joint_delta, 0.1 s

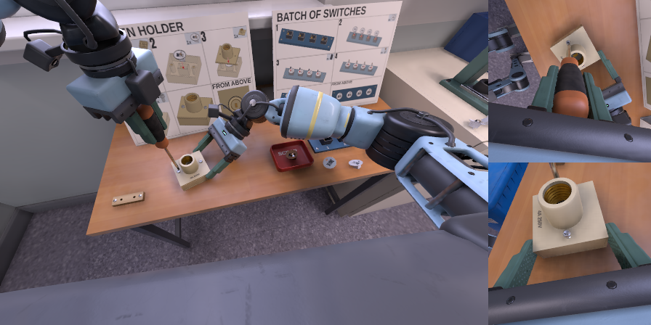R joints 108 20 -86 82 -55 56 -69, 495 72 26, -33 75 -57, 92 40 -1, 86. L joints 154 35 -103 109 -67 86 138, 470 135 189, 0 -1 -100, 92 -40 0, 29. Torso joints 268. Camera 225 -9 425, 54 -7 -84, -13 -99 0

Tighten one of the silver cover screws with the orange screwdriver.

R500500500500500500500491 L500500500499501501498472
